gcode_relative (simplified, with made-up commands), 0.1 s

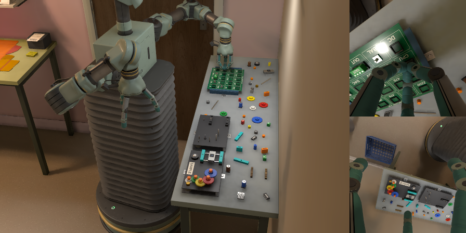R 282 -447 320, 0 0 -100, 0 100 0, 142, tips 0 -82 147, 71 41 147, -71 41 147. L 361 439 44, 1 1 -100, -19 98 0, 0, tips 0 6 147, 6 -4 147, -7 -4 147. Base. Camera 904 -1490 1164, -33 74 -59, 92 38 -4

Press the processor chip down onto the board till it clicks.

T2 G91 G1 X-0.1 Y0.3 Z4.7
